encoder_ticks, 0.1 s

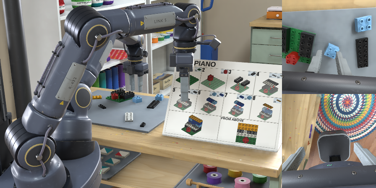R joints -37 39 5 65 -18 91 43, 440 40 257, 0 0 -100, 0 -100 0, 110. L joints 56 33 -30 61 12 70 -19, 190 735 69, 1 1 -100, 88 -47 0, 30. Torso joints 429. Base. Camera 495 -1295 642, -13 95 -28, 99 13 -3
1633,2489,2104,2786,1847,3079,2536,110,2689,2422,1711,2741,2185,2840,1829,30,429,0,0,2048

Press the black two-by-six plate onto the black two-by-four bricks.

1632,2489,2104,2787,1847,3077,2537,110,2592,2409,1683,2797,2165,2812,1992,31,430,0,0,2048
